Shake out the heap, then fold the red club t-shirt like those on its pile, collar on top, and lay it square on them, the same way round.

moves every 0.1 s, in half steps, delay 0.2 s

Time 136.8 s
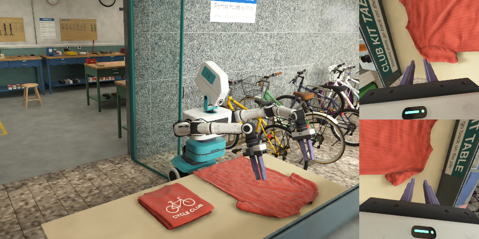C518 R608690610525590466554457427030e528644672 L694690674525591466446542573029e658642769

R493506549504490501500 L506506503497488505500
R488508572506486501500 L509510507495482507500
R486510589508484503500 L511514509493476507500
R487510595510482503500 L513516508491474507500
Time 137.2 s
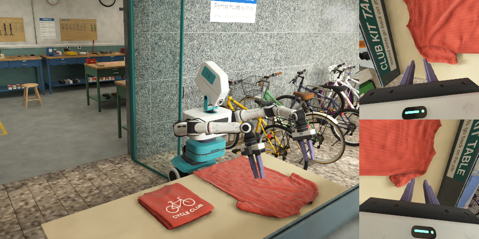C518 R607691615526591468556459428030e523643670 L695691674525591466442542570029e658642769

R489512598510482503500 L513514506491476509500
R491514598511482505500 L513514506491476509500
R493512596511482505500e480492501 L513514506491476509500
R495512596510482503500 L511516507491476509500
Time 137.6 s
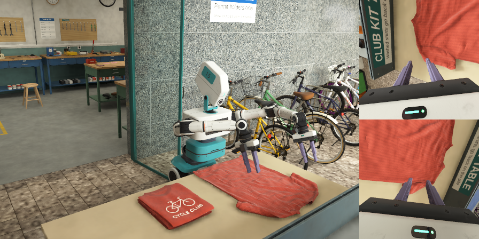C518 R604693636528593477566464434048e513643669 L697694676526590465428542555047e660644772

R497514595510482503500 L511516507491476509500
R499516595511482505500 L511514507491476507500
R501516595511482505500 L509514507493476507500
R503514594510482503500 L509514505491476509500
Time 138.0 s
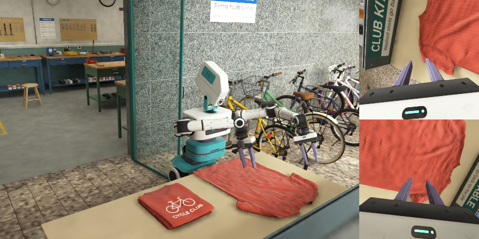C518 R603697660528595488576470443048e509642669 L700698678526589464415539535047e662645774

R504514592510484503500 L508516503491476509500
R506514590510482503500e519496504 L511516505493476509500
R508514590508482503500 L509516505491476509500
R510514589510482503500 L506514503491476507500
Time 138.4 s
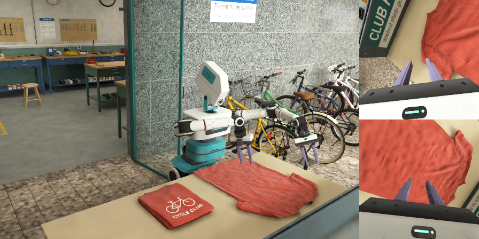C518 R603700680527596499584476451048e511642669 L702701679527589463408535516047e664646776

R512516591513480504500 L506516503491476507500
R515514593517480504500 L506516503491476509500
R519514594519478504500 L508514503491476509500
R523512596519476505500 L508512503489476510500
